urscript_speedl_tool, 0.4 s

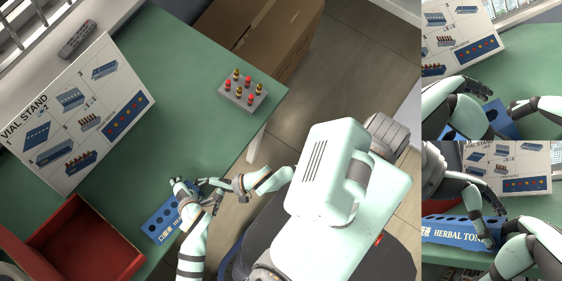R -12 1352 348, -57 60 -56, -72 -3 70, 81, tips 13 -11 103, 17 90 104, 6 90 105. L -51 1332 384, 24 90 36, 76 5 -64, 80, tips 14 8 103, 18 -84 105, 4 -84 105. Base. Camera 1367, 1 93 37, 100 -1 0

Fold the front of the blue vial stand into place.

speedl(in_tool([0.000, 0.000, 0.000, 0.00, 0.00, 0.00]), a=5) # right
rq_move(0) # right
set_thumb([0.000, 0.000, 0.000]) # right
set_index([0.002, -0.003, -0.001]) # right
set_middle([-0.004, -0.001, 0.000]) # right
speedl(in_tool([-0.002, -0.002, 0.002, 0.00, 0.00, 0.00]), a=5) # left
rq_move(50) # left
set_thumb([-0.002, -0.003, 0.002]) # left
set_index([0.000, 0.000, 0.000]) # left
set_middle([0.000, 0.000, 0.000]) # left
set_base([0.000, 0.000, 0.000])
